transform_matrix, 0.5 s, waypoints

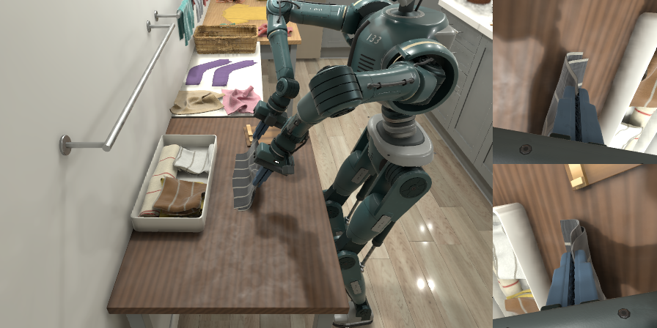R 434 -52 97, 48 0 -88, -88 0 -48, 3. L 438 202 96, 48 0 -88, 88 -1 48, 3. Base. Camera 464 1062 819, 1 -80 -61, -100 0 -2
right matrix: -0.003 -0.877 0.480 0.434 -1.000 0.003 0.000 -0.052 -0.001 -0.480 -0.877 0.097; gripper: 0.003
left matrix: 0.007 0.876 0.483 0.438 1.000 -0.009 0.002 0.202 0.006 0.483 -0.876 0.096; gripper: 0.003
base: 0.000 0.000 0.000

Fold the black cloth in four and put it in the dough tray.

right matrix: -0.002 -0.855 0.518 0.391 -1.000 0.005 0.003 -0.053 -0.005 -0.518 -0.855 0.054; gripper: 0.006
left matrix: 0.005 0.854 0.520 0.396 1.000 -0.007 0.002 0.202 0.005 0.520 -0.854 0.054; gripper: 0.000
